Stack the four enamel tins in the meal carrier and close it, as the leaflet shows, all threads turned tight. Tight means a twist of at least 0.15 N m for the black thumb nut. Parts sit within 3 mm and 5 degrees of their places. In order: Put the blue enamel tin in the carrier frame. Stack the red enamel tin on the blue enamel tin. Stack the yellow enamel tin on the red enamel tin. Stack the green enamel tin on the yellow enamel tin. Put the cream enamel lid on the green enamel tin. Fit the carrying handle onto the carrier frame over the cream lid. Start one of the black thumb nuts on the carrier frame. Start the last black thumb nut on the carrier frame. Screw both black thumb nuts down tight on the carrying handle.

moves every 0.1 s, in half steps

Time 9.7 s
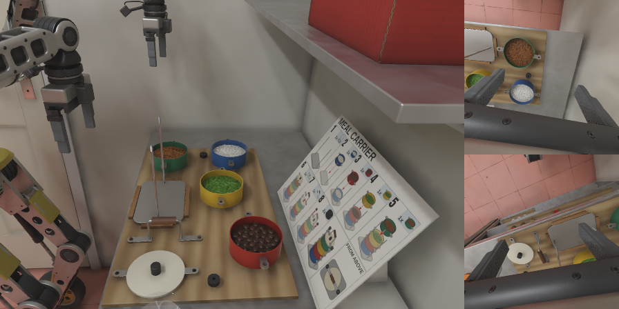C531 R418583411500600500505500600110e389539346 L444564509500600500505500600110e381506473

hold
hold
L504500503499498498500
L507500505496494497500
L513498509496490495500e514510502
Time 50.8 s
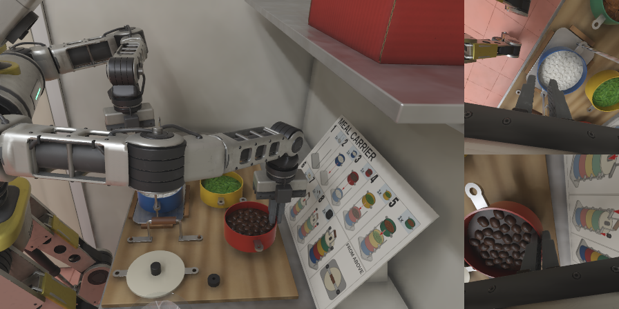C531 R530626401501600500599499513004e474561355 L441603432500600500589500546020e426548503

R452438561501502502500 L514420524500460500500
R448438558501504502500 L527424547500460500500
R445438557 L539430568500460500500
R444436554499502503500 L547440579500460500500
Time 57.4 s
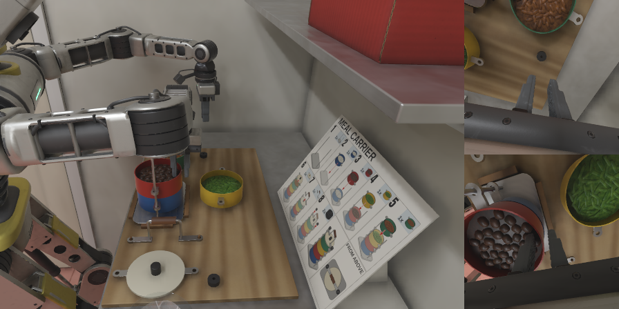C531 R470620434500600500600501503020e474551364 L481607500500600500480500598020e413554521

R515460504 L500500500498488501500
R532444511502502499500 L500500500498480501500
R556460520 L500500500500470500500
R576486524500502500500 L500500500500464500500
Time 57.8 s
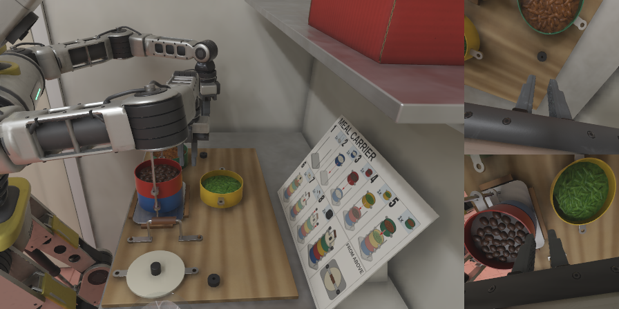C531 R477612436500600500600500503020e474548365 L481607500500600500467500594020e413554521

R586508527499504498500 L502500499500460500500
R589520528499504498500 L500500500500460500500
R591528527 L500500500500460500500
R589530528500502500500 L500500500500460500500
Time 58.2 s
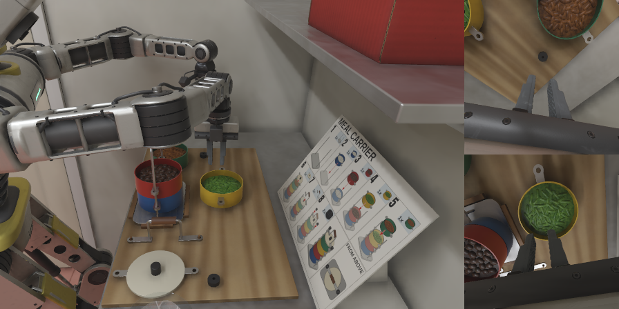C531 R496615442500600500600500500020e474553374 L482607500500600500440500580020e413554521

R586532527 L500500500500460500500e502494499
R574532524501502497500 L500500500500464500500
R553530517501502497500 L500500500500472500500
R531524509499502498500 L500500500500482500500
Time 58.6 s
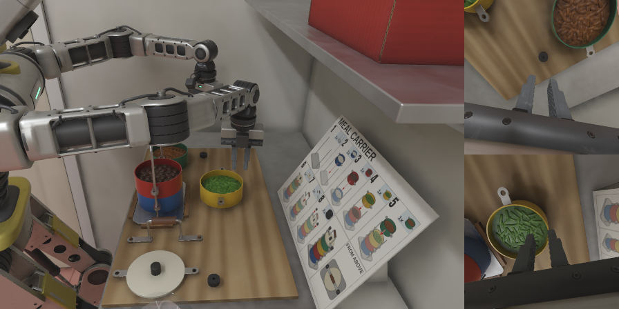C531 R510620447499600500600501499020e471559387 L482607500500600500423500564020e413554521

R515512504 L500500500500492500500
hold
hold
R500516491 L500500500500500500500
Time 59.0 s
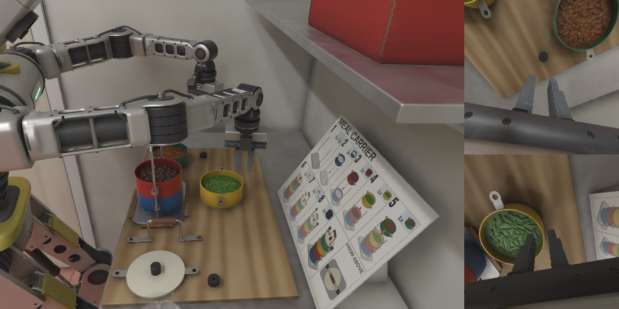C531 R513623447500600500600500498020e471560390 L482607499500600500419500559020e413554521

R498534483
R498544481
R498542487
R499538494
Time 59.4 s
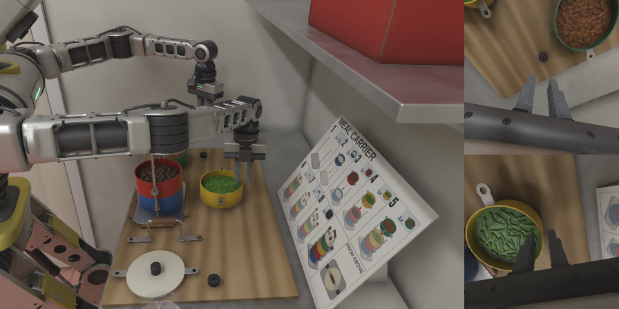C531 R512631444500600500600500498020e472564386 L482607499500600500419500559020e413554521

R499530498
R500518500
hold
hold
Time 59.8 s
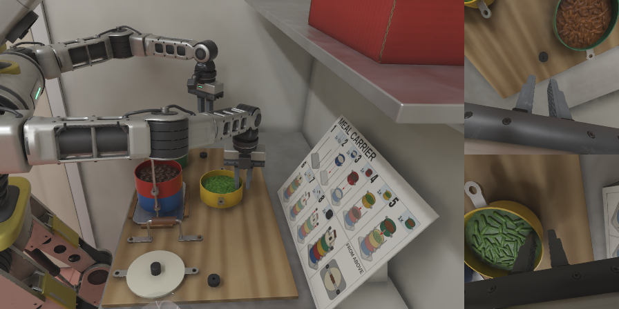C531 R513635444500600500600500498020e472566386 L482607500500600500419500559020e413554521

R498500501502500499480
hold
hold
hold
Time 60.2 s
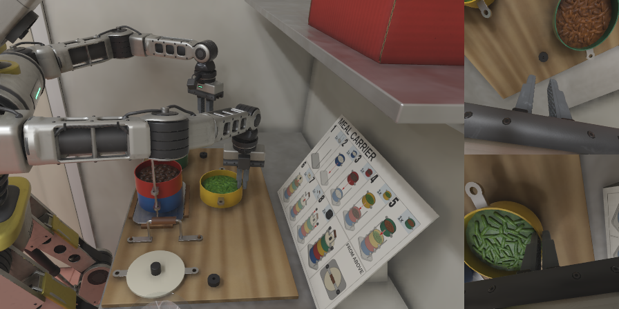C531 R512635444500600500600500498004e472566386 L482607500500600500419500559020e413554521

R502500499500500500500
hold
hold
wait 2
R500478500 L500500500500492500500
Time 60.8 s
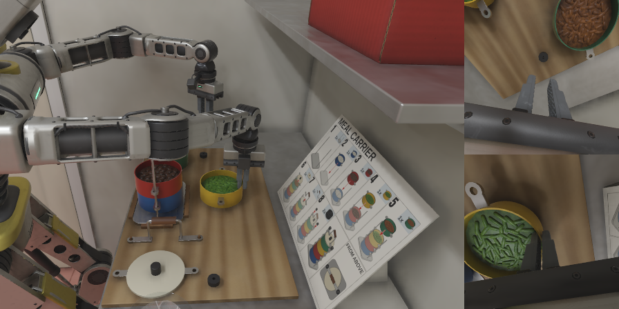C531 R512635444500600500600500498005e472566386 L482607500500600500419500559020e413554521

R500456500 L500500500500484500500
R500436500 L500500500500476500500
R497428499 L500500500500470500500
R491420500 L499500498500466500500
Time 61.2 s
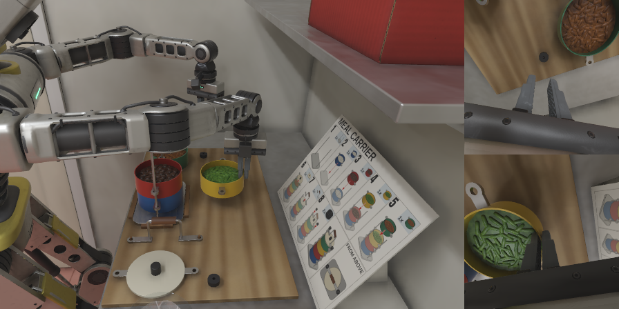C531 R513626444501600500600499498005e472560384 L482608500500600500412500548020e413554521

R480416496 L497500499500466500500
R465414492499498503500 L498500501500466500500e497490499
R450414488e500450462 L500500500500466500500
R442414486501498502500e499444461 L500498500500466500500
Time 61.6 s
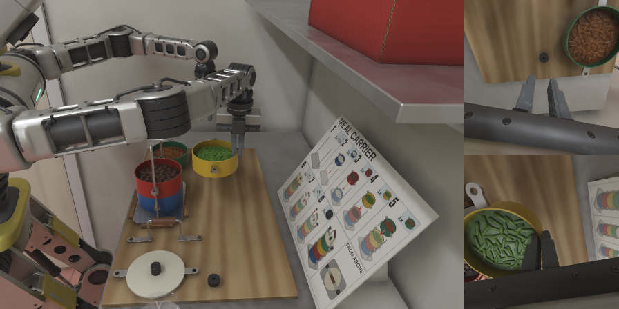C531 R507608443501600500600499499005e473550378 L482608500500600500403500524020e413553521

R439414485501498502500 L500498500500468500500
R438418486499496503500 L500500500500474500500
R438418487 L500500500500480500500
R438422486501498502500
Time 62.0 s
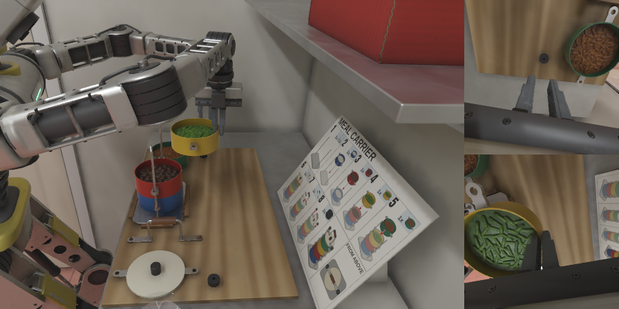C531 R493588439501600500600499501005e471540371 L482607499500600500400500501020e413552521

R438430486501498502500
R438440486
R438454487499496503500
R440478487
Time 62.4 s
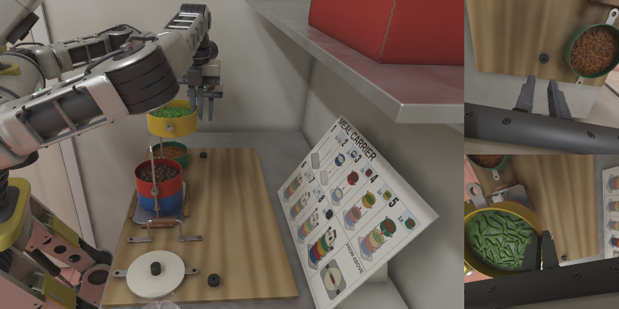C531 R479576436501600500600499503005e469533366 L482608499500600500400500500020e413552521

R446502488
R460522490501498502500
R475532494
R488522497e503504496
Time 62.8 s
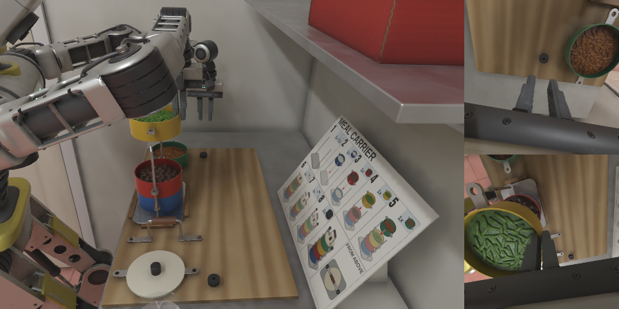C531 R471580434501600501600499505005e469534362 L482608499500600500400500500020e413552521

R496506500e499496503
hold
hold
hold
R500502500
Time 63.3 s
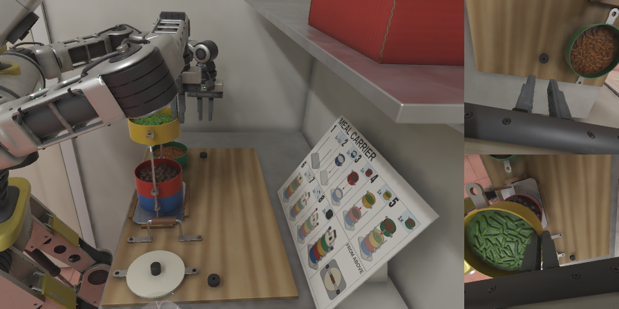C531 R470581434501600500600499505005e469533362 L482608499500600500400500500020e413552521

R500506500499500503500
R499508498
R497508499
R498510501
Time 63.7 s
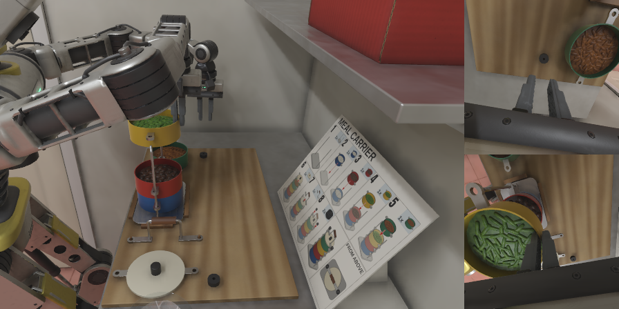C531 R470582434500600500600500505005e470534362 L482608500500600500400500500020e413552521

R500510500
R500508500
R499508498
R497508499
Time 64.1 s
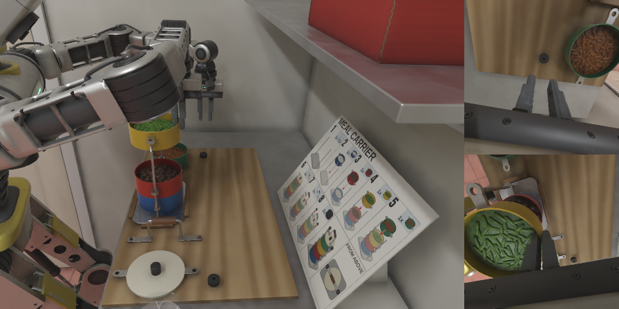C531 R470585434500600500600500505005e470535362 L482608500500600500400500500020e413552521

R498508501
R500508500
R500508500
R500508500
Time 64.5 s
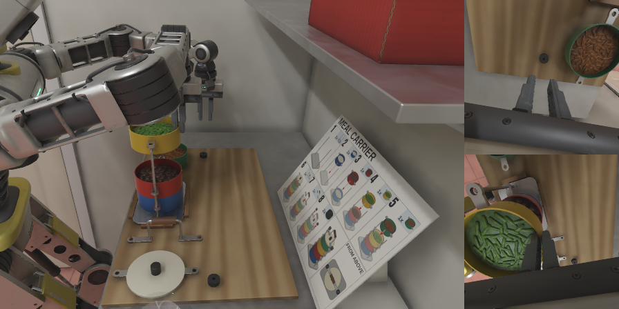C531 R470587434500600500600500505005e470536362 L482608500500600500400500500020e413552521

R498506501
R498504501
hold
hold
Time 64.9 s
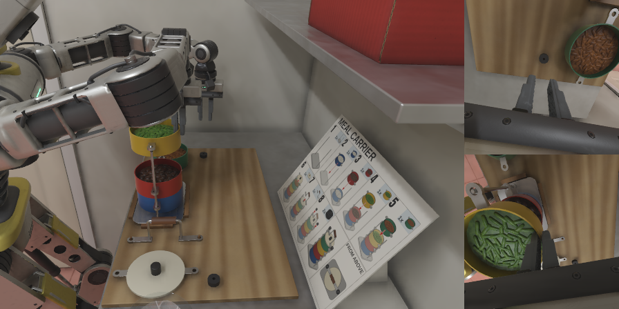C531 R470589435500600500600500505005e471537362 L482608499500600500400500500020e413552521

hold
R499516498
R499538498
R499558498
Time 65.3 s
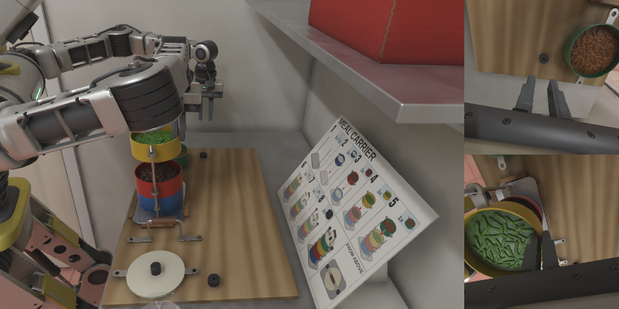C531 R470595434500600500600500505005e471539362 L482608499500600500400500500020e413552521

R498566501
R498560501
R498546501
R498530501
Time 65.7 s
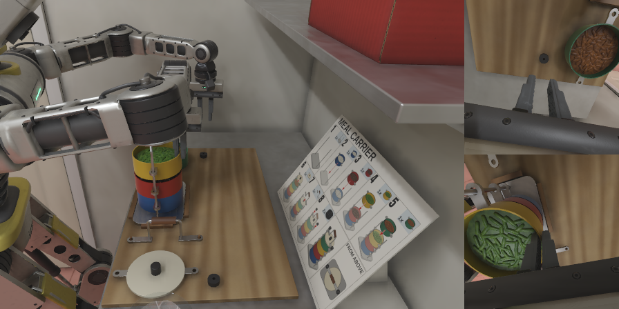C531 R470607435500600500600500505005e473545363 L482608499500600500400500500020e413552521

R499518498
R499508498
hold
hold
R500498500501500502500
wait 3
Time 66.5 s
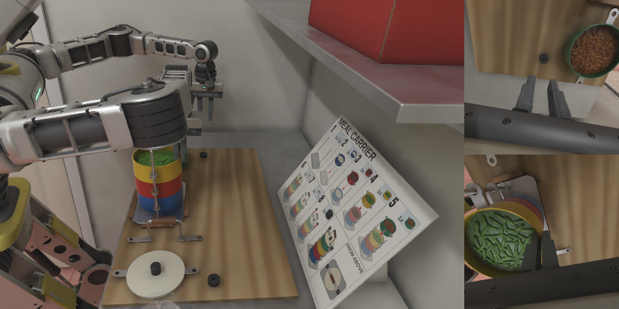C531 R470608434499600500600501505005e473546363 L482608500500600500400500500020e413552521

R500500500500500500516
hold
hold
hold
R498490496 L498504496
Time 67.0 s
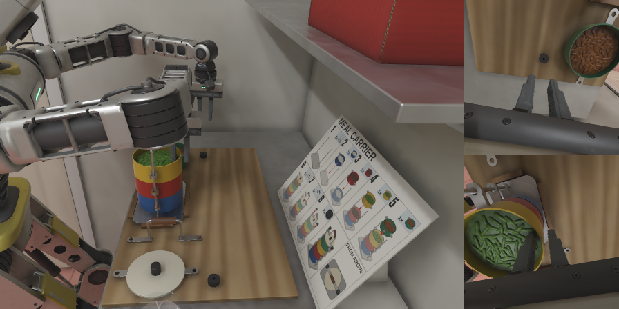C531 R470608434499600500600501505021e473546363 L482608499500600500400500500020e413552521

R499462489499500498500 L490516489
R499436474 L481528478
R496424455500500500503 L466534461
R495424443500498500511 L457538447
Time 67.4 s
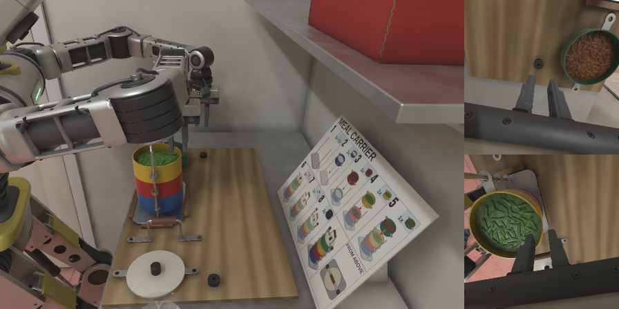C531 R470597429500600500600500505024e472541357 L477613495500600500400500500020e411554523

R495426434500498500500 L453540443
R493436430500498500508 L460538448
R495450429 L471534463
R495472429 L483526479
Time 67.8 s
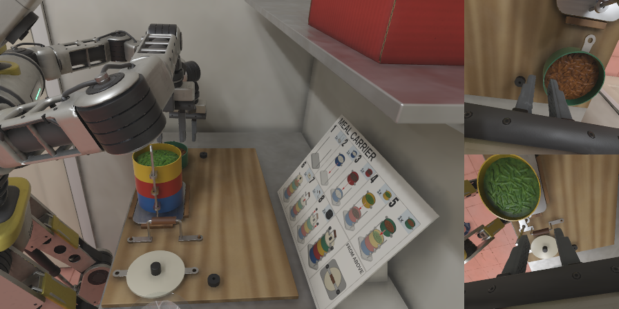C531 R468584416500600501600500506039e467537342 L470620485500600500400500500020e410558525

R496506431 L491514491
R496538431498498501500e479526433
R495562429e475534430
R493576430500498500503e471544430
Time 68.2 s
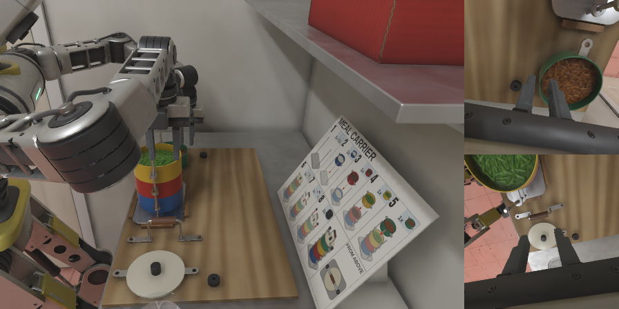C531 R467587401500600500600500507039e463543328 L468622483500600500400500500020e410558525

R493584430e465548432
R494588432 Le498494501
R494590432
R494590432498498501500
